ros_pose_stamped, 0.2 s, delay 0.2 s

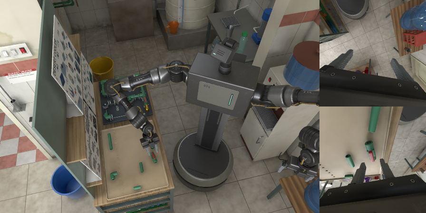R 424 -284 88, 25 27 -93, -72 70 0, 42. L 420 447 398, 0 0 -100, 0 100 0, 110. Camera 1038 70 1549, -53 -25 -81, -38 92 -3
right_pose: {position: {x: 0.4239, y: -0.2837, z: 0.0881}, orientation: {x: -0.381, y: 0.906, z: 0.075, w: 0.171}}
right_gripper: {position: 0.0416}
left_pose: {position: {x: 0.4196, y: 0.4468, z: 0.3983}, orientation: {x: 0.000, y: -1.000, z: 0.000, w: 0.000}}
left_gripper: {position: 0.1100}

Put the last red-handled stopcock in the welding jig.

right_pose: {position: {x: 0.4278, y: -0.2811, z: 0.0749}, orientation: {x: -0.373, y: 0.908, z: 0.072, w: 0.178}}
left_pose: {position: {x: 0.4190, y: 0.4463, z: 0.3986}, orientation: {x: 0.000, y: -1.000, z: 0.000, w: 0.000}}
